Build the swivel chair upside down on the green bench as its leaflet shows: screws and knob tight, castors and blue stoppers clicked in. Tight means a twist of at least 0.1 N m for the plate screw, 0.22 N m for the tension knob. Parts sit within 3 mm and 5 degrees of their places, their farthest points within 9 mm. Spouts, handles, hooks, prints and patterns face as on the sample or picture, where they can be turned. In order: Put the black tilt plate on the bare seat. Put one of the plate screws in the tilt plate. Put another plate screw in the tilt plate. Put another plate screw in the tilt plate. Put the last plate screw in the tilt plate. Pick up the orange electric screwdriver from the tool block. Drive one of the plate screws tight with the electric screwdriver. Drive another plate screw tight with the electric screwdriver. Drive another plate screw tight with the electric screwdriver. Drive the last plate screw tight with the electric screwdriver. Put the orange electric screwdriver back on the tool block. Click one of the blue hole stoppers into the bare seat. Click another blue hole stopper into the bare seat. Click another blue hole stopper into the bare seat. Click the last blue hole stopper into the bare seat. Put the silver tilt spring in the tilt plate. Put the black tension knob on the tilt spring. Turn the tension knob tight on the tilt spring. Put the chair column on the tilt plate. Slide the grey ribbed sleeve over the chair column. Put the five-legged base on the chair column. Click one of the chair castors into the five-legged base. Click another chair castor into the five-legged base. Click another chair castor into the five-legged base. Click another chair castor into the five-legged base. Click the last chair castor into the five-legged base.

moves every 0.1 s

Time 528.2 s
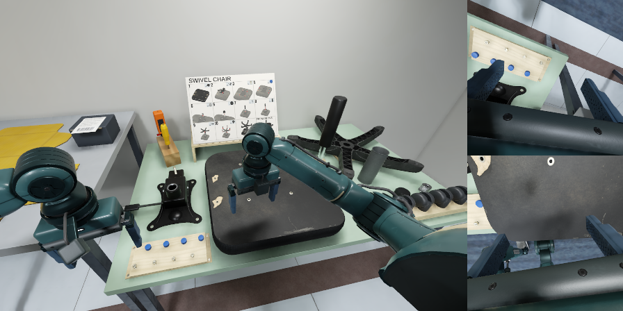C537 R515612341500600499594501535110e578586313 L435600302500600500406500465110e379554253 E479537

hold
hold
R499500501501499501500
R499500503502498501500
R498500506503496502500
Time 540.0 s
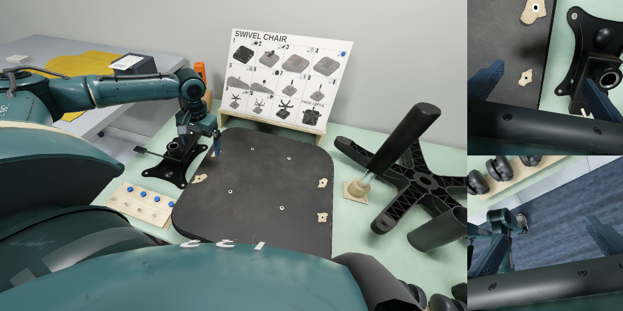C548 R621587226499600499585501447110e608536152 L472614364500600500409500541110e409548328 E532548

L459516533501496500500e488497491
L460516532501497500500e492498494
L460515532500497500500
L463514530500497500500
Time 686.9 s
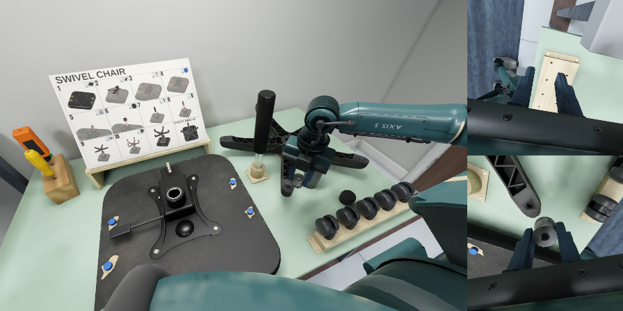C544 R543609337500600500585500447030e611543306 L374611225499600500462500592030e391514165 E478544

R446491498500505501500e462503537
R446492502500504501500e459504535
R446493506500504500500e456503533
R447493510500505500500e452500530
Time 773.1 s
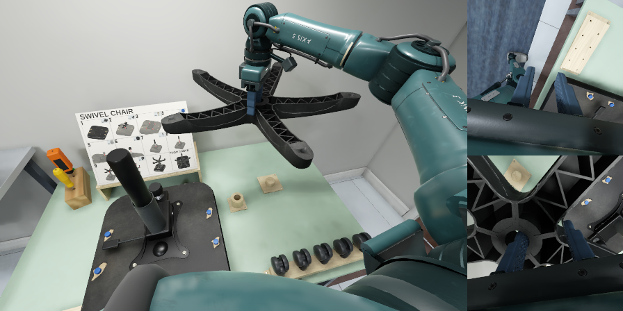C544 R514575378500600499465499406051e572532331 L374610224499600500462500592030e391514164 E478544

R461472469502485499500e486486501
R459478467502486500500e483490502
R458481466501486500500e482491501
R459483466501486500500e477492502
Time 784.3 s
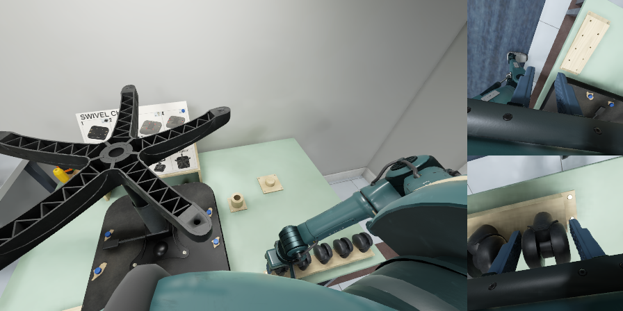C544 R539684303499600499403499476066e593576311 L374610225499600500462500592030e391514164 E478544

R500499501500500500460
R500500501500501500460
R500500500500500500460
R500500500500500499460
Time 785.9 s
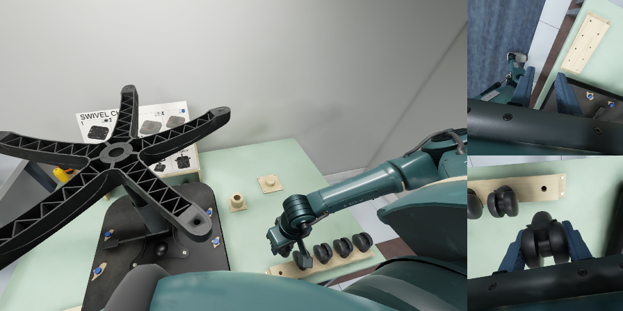C544 R537653310499600500409499459047e601560312 L374610225499600500462500592030e391514164 E478544

R494447516500488499500e509475500
R493448517500488500500e508477499
R492448517500488500500e504479500
R492449517500488500500e502480501
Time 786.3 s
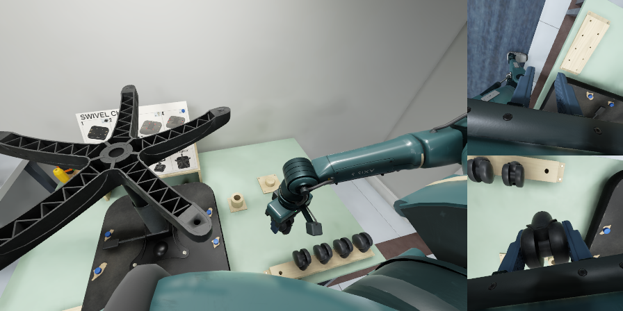C544 R534630317499600500418499443047e605550312 L374610225499600500462500592030e391514164 E478544

R492449517500487500500
R493448515499487500500
R492446511500488500500
R492446506500488500500
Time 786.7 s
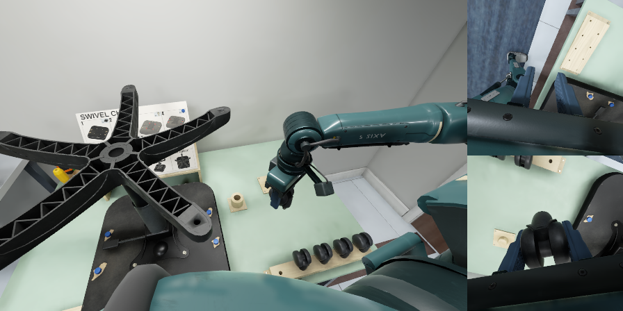C544 R531607323499600500430499428047e605542312 L374610225499600500462500592030e391514164 E478544

R491447502500488499500
R491446499500488499500
R491446497500488500500e492480506
R490446495500488500500e490477507
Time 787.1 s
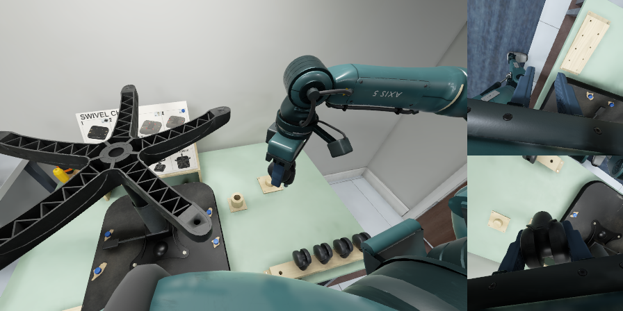C544 R527583322499600500445500417047e603535315 L374610225499600500462500592030e391514164 E478544

R490446495499488500500
R488447493499487500500
R486450489500487500500
R478458480500486501500
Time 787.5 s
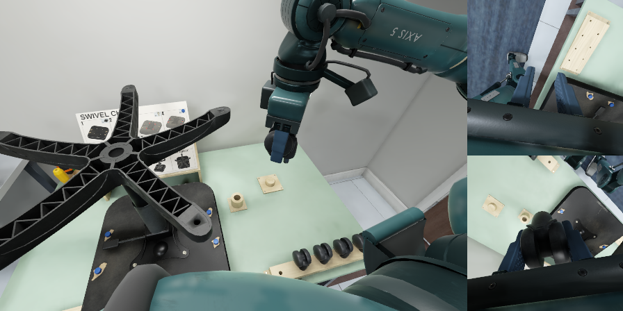C544 R521561318499600500462500407047e596526319 L374610225499600500462500592030e391514164 E478544

R471469471500485501500
R466483464500486501500e464477514
R463494461500487502500e460478512
R462499459500488502500
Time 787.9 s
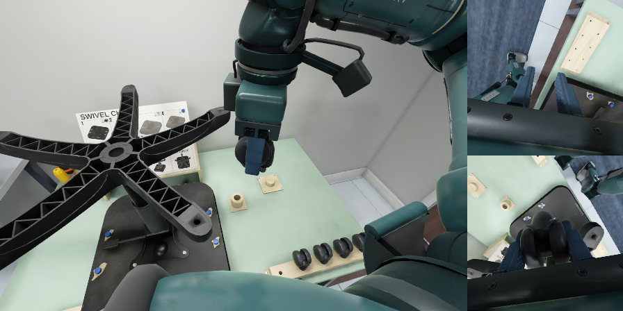C544 R507554302498600500483500402047e581516325 L374610225499600500462500592030e391514164 E478544

R463501460500489502500
R467504465500492502500
R473508473500495502500
R479509481
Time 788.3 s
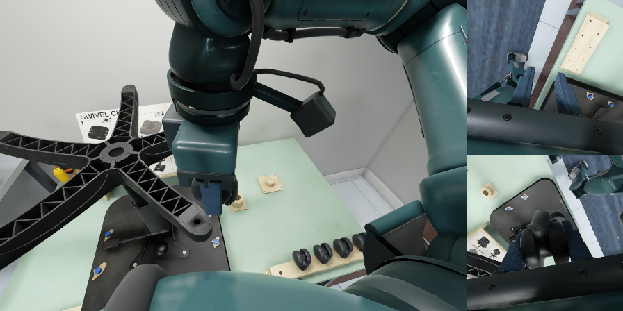C544 R494556288496600500494500400047e561510328 L374610225499600500462500592030e391514164 E478544

R485508487
R491505494
hold
R500500500
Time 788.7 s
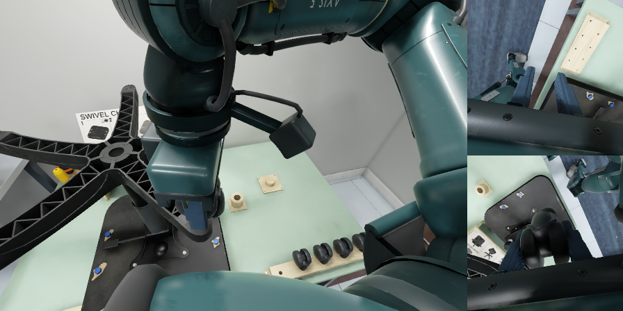C544 R491558286495600500493500400047e555509328 L374610225499600500462500592030e391514164 E478544

hold
R499500500
R494501500
R489503501
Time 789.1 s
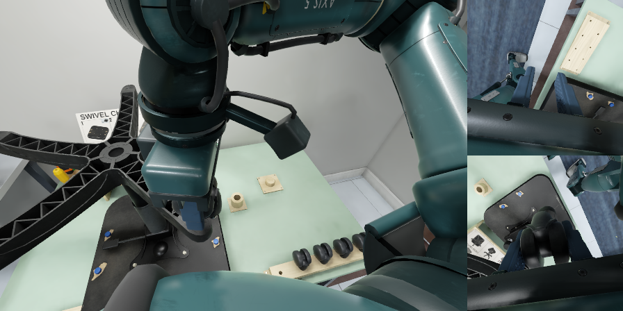C544 R489558286495600500493499400047e554509328 L374610225499600500462500592030e391514164 E478544

R485505501
R485506501
R489507500
R494508500500500501500
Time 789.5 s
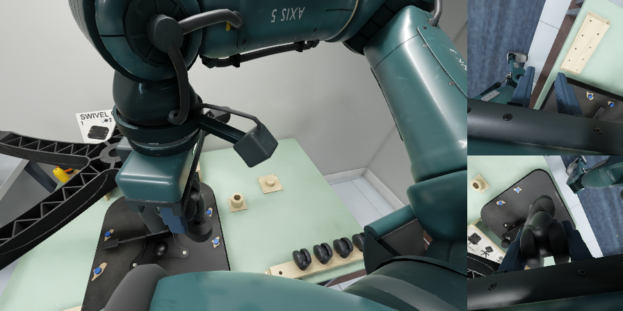C544 R483561286495600500493499400047e549510328 L374610225499600500462500592030e391514164 E478544

R498509500
R500509500e501501501
R500508500
R501507500
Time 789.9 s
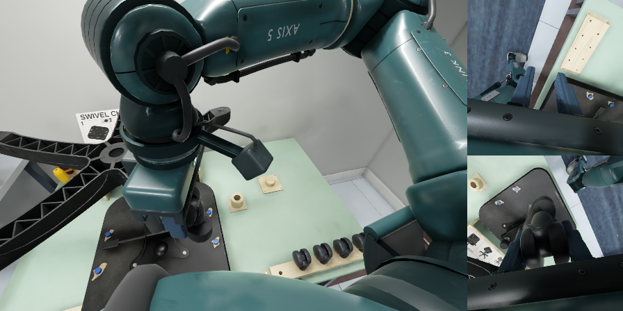C544 R483565286495600500493499400047e548511329 L374610225499600500462500592030e391514164 E478544

hold
R500501500
hold
hold
R501505500
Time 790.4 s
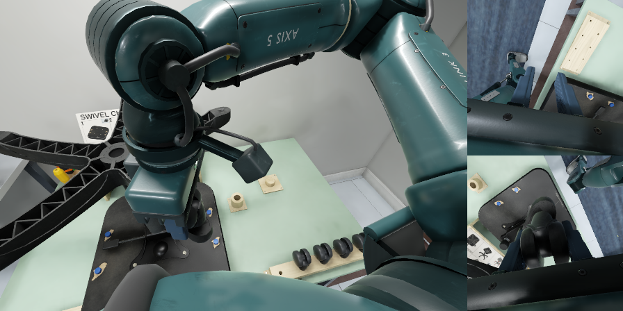C544 R483566286495600500493499400047e548512329 L374610225499600500462500592030e391514164 E478544

R501510499
R502513498
R502512498
R501508499
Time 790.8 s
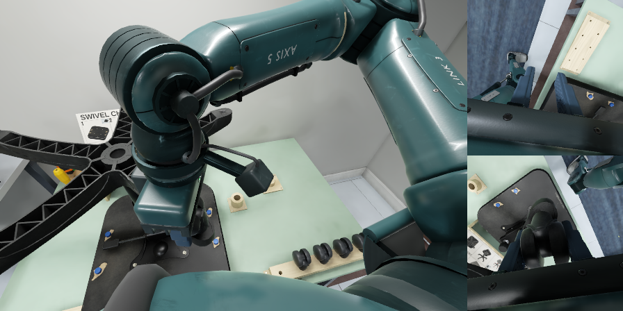C544 R484570286494600500493500400047e548514330 L374610225499600500462500592030e391514165 E478544

hold
hold
R500506501
R500508501
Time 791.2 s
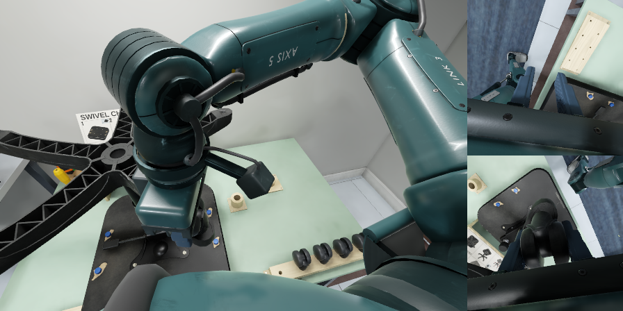C544 R484570286494600501493500400047e548514330 L374610225499600500462499592030e391514165 E478544

hold
hold
R498501502
R497495504
R500492509499497498500
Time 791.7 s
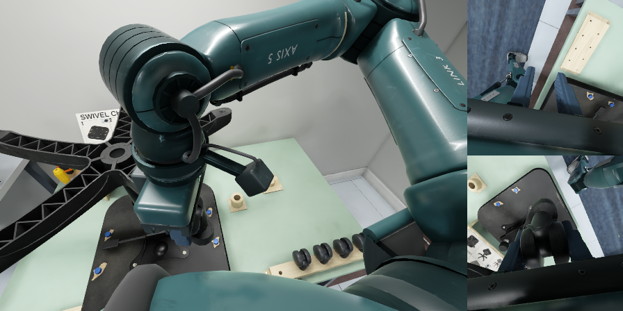C544 R483569286494600500493500400047e548513330 L374610225499600500462500592030e391514165 E478544

R507491513499494499500
R516494522499488499500
R521498532500484500500
R521499537500481501500
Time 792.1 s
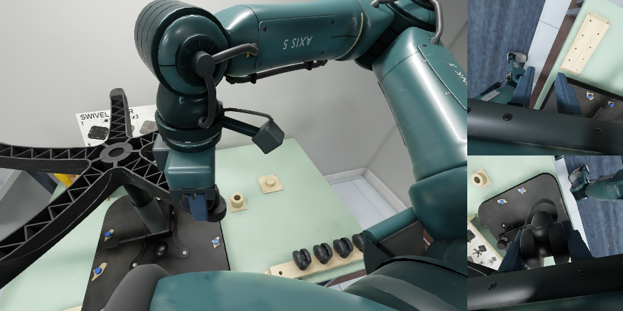C544 R489567295496600498511499401047e558517331 L374610225499600500462500592030e391514164 E478544

R519499538501481501500
R516499539501482501500
R514499540500481501500
R510499542500481501500
